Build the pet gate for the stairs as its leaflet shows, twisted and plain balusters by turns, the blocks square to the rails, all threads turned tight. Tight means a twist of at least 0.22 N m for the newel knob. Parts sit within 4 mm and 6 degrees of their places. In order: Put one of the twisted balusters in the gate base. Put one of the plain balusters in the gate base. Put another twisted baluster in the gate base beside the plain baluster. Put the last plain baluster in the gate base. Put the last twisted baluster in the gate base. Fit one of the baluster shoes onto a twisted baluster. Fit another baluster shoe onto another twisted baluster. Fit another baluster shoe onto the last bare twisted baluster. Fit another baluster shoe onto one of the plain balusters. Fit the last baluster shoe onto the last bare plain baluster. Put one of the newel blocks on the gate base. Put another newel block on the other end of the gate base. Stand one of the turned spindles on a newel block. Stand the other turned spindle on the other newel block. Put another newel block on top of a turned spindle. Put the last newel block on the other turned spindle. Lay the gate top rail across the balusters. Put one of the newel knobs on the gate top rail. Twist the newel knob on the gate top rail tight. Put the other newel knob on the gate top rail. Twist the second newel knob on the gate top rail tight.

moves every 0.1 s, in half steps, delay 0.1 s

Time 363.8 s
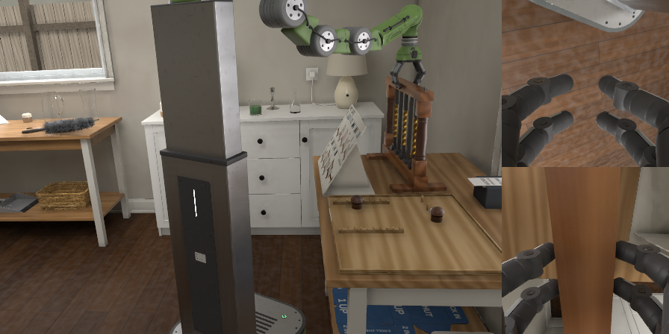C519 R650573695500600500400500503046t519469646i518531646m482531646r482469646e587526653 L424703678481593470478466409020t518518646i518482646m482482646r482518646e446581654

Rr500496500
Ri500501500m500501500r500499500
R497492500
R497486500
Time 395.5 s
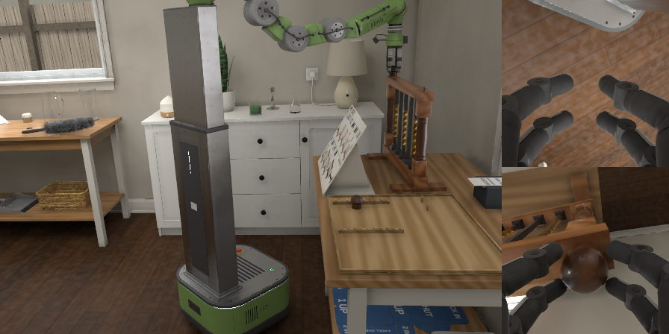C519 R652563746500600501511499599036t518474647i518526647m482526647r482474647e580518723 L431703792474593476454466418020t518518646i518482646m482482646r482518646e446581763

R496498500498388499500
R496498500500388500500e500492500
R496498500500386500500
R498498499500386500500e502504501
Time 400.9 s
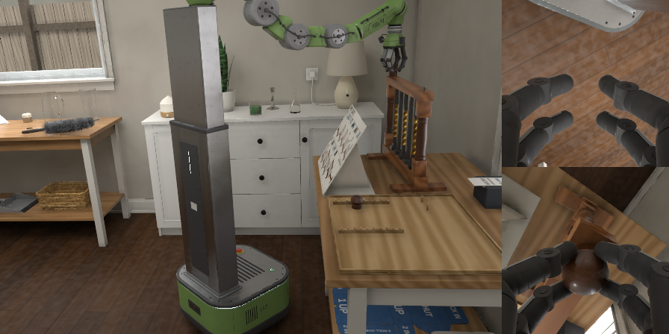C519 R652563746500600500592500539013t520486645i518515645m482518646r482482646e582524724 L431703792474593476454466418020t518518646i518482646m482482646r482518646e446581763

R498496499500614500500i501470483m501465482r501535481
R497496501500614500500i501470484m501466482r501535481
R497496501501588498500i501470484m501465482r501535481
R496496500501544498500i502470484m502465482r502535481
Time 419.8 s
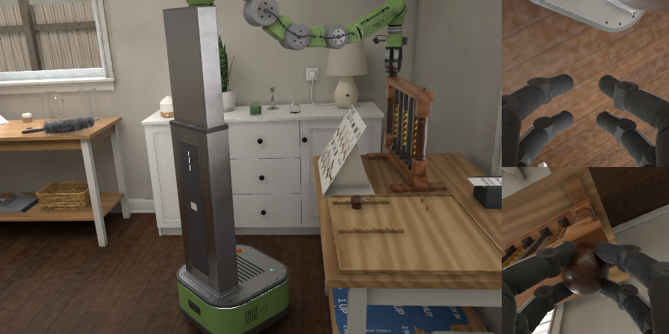C519 R652564746500600500549500587013t520486645i518515645m482518645r482482645e582525723 L430703792474593476454466418020t518518646i518482646m482482646r482518646e446581763

R500496500500520500500i502465479m502461477r502539477
R500496500500520500500i502465479m502461477r502539477
R498498499500496500500i502465479m502461477r502539477
Ri502465479m502461477r502539477
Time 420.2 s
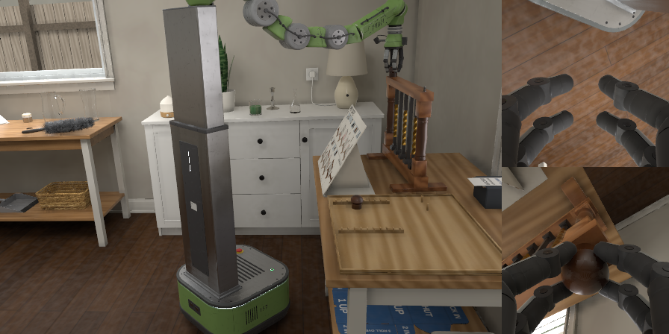C519 R652564746500600500559500580013t519486645i518515645m482518645r482482645e582525724 L430703792474593476454466418020t518518646i518482646m482482646r482518646e446581763

Ri502465479m502461477r502539477
Ri502465479m502461477r502539477
Ri502465479m502461477r502539477
R498498499500502500500t498522488i502466479m502462477r502539477
R498498499500510500500i502466480m502462478r502539478
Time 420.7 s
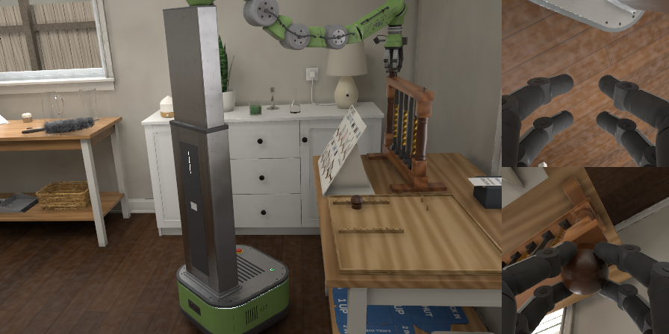C519 R652564746500600500555500583013t520486645i518515645m482518645r482482645e582525724 L431703792474593476454466418020t518518646i518482646m482482646r482518646e446581763

R498498499500516500500t498522489i502466480m502462478r502538478e500496500
Ri502466479m502462477r502539477
Ri502466480m502461477r502539477
Ri502466480m502462477r502539477
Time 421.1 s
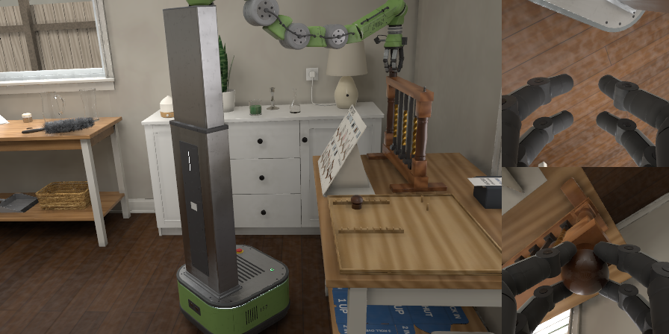C519 R652564746500600500561500579013t519486645i518515645m482518645r482482646e582525724 L430703792474593476454466418020t518518646i518482646m482482646r482518646e446581763

Ri502467480m502462477r502538477
Ri503467481m502462478r502538478
Rt498522489i503467481m502462478r503538478
Rt499515494i502477489m502474488r502527488
Rt500504499i500494498m500493498r500507498
Rt500499500i500501500m500501500r500499500
R498500499i500501500m500501500
Rt500499500i500502500m500501500r500499500
Rt500498500i500502500m500501500r500499500
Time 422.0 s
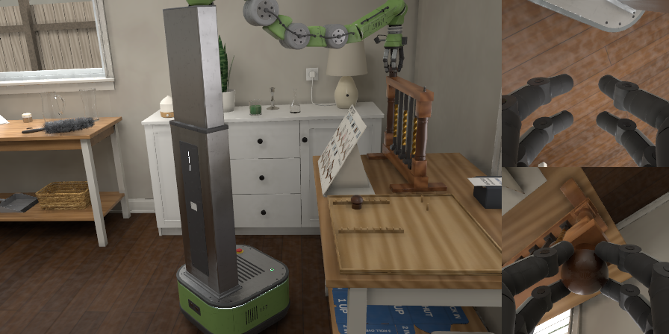C519 R652563747500600500561500579017t520483646i518516645m482520646r482479646e582525724 L430703792474593476454466418020t518518646i518482646m482482646r482518646e446581763

Rt499492500i500508500m500507500r500495500
Rt499486500i500515500m500513500r500489499
Rt499486501i500515501m500510501r500489500
Rt500493500i500508501m500505500r500494500
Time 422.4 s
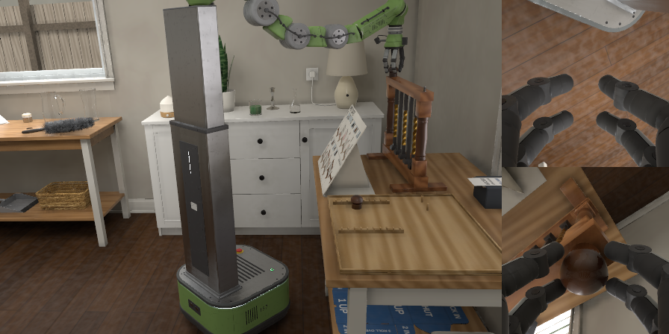C519 R652564746500600500562500579039t519472646i518527646m482529646r482472646e582525724 L431703792474593476454466418020t518518646i518482646m482482646r482518646e446581763

Rt500499501i500502501r500499501
Rt500501500
R496496500i500499500r500501500
R496488500
R496478500e500476500 Le499502502
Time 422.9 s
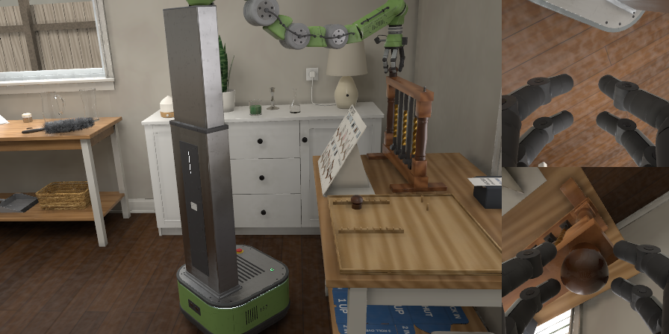C519 R652563746500600500562500579047t519469646i518531647m482531646r482469647e582525723 L431703792474593476454466418020t518518646i518482646m482482646r482518646e446581763

R496462498e500460500 Le500502500
R497448496e503454499
R503438490501494498500e504448497 Le499502497
R509440478499488497500
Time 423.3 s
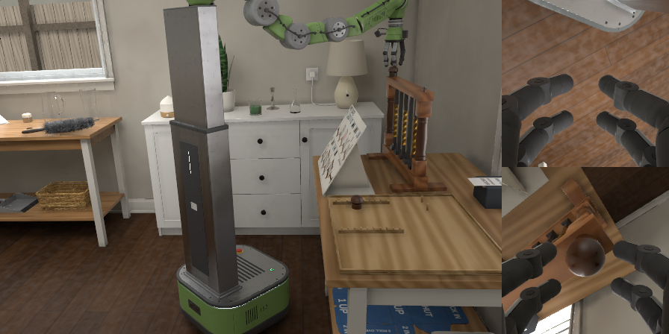C519 R652555746500600500561500579047t519469646i518531647m482531646r482469646e582518723 L431703792474593476454466418020t518518646i518482646m482482646r482518646e446581763

R514454455497482496500
R521470434497476496500
R524490414496472498500
R524502397494472499500
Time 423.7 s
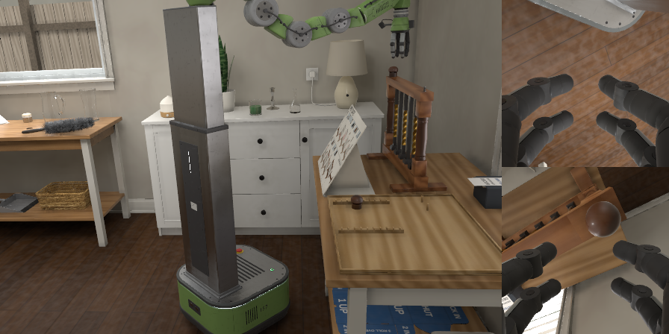C519 R656547735502600499549500587047t519469646i518531647m482531646r482469646e583510719 L430703792474593476454466418020t518518646i518482646m482482646r482518646e446581763

R519510393493474501500
R516512391495474502500
R511508391496476500500
R507508391494476499500
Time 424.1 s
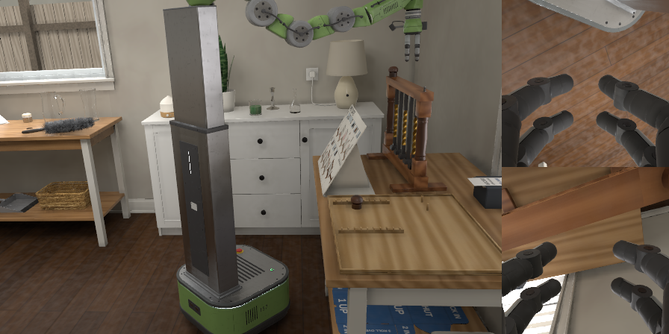C519 R661549712502600496530504595047t519469646i518531647m482531646r482469646e586508709 L431703792474593476454466418020t518518646i518482646m482482646r482518646e446581763

R505504390495476497500
R503500389496478498500
R499500389497478496500
R494500389496478495500
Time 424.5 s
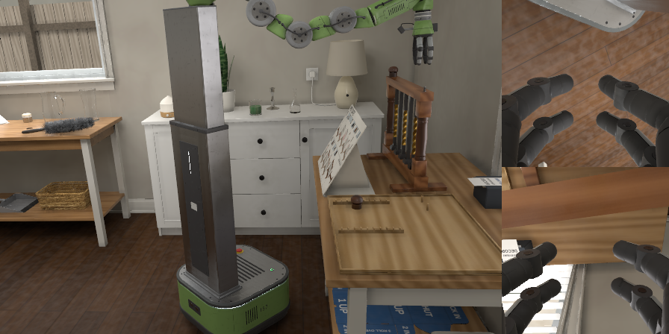C519 R663550689504600494514506599047t519469646i518531647m482531646r482469646e586509698 L431703792474593476454466418020t518518646i518482646m482482646r482518646e446581763

R491500392494478495500e485504450
R486500392494478495500e485502450
R482502392494476495500
R479506392493476496500
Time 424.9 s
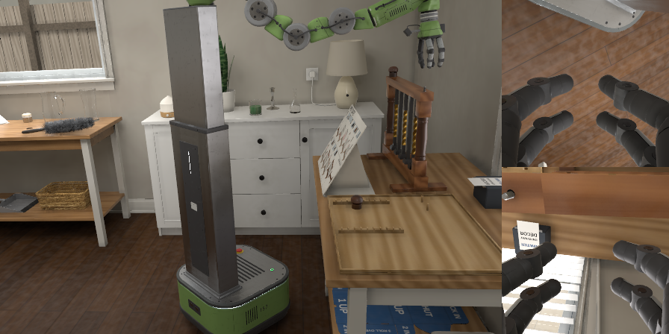C519 R661551665509599491497509600047t519469646i518531647m482531646r482469646e583510686 L431703792474593476454466418020t518518646i518482646m482482646r482518646e446581763

R474508394493476496500
R468514396492476498500
R465522398492476498500
R460530403491474500500
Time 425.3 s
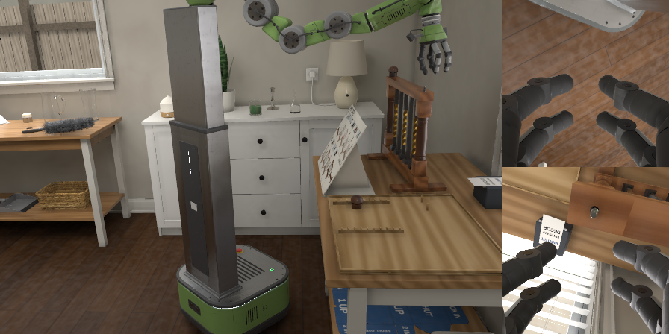C519 R656554642513599488479514597047t519469646i518531647m482531646r482469646e579513676 L431703792474593476454466418020t518518646i518482646m482482646r482518646e446581763

R455538409490472502500
R449546415491472504500
R447556423490472506500
R445562429491472509500
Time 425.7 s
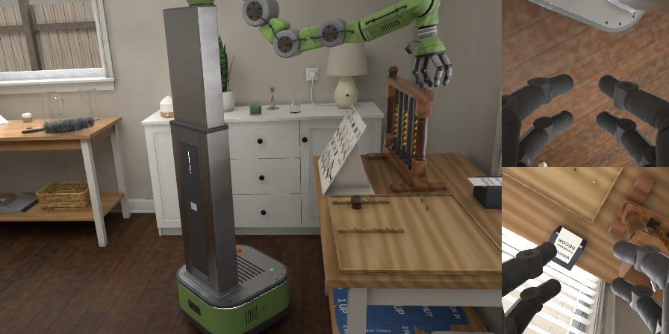C519 R647563623513598485460519589047t519469646i518531647m482531646r482469646e573519668 L431703792474593476454466418020t518518646i518482646m482482646r482518646e446581763

R442568438493472510500
R441572445494472511500e466534483
R438578454496472512500e467536485
R434580462496472512500e467538490
